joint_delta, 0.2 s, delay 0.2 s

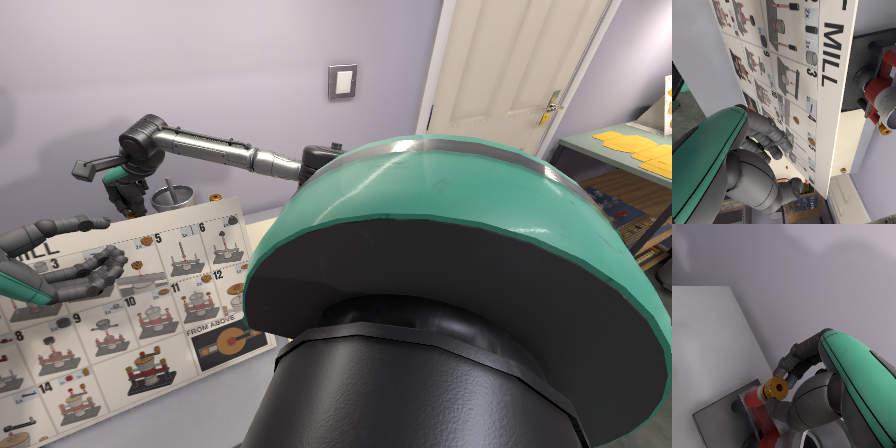R joints 52 61 -43 75 59 -57 18, 599 -467 157, 3 0 -100, 98 -17 3, 19, tips 16 28 125, 22 65 126, 5 60 125, -10 42 62, -22 41 56. L joints 82 -4 -75 66 103 -68 140, 419 -286 283, -27 -95 -17, 1 -18 98, 30, tips 15 -24 124, 21 -69 126, 4 -69 125, -12 -70 122, -28 -72 109. Torso joints 336. Base. Head -73 38. Camera 44 -83 565, 20 -76 -62, -96 -29 4

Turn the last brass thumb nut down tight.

R500500500500499500501504t505497499i497505499m494501500r500500500l500500500 L500500500500500500500501t500500500i500501500m500500500l500500500 B500500500
